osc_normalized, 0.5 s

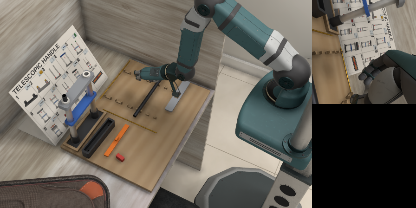R 606 38 131, 46 -31 -83, 81 52 26, 32, tips 15 23 124, 21 70 125, 4 70 125. Base. Camera -82 989 1456, 34 -51 -79, -83 -56 1

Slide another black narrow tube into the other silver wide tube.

[-0.036, -0.351, -0.212, 0.232, 0.353, -0.372, 0.34, 0.000, 0.000, 0.000, 0.000, 0.000, 0.000, 0.000, 0.000, 0.000, 0.000, 0.000, 0.000]
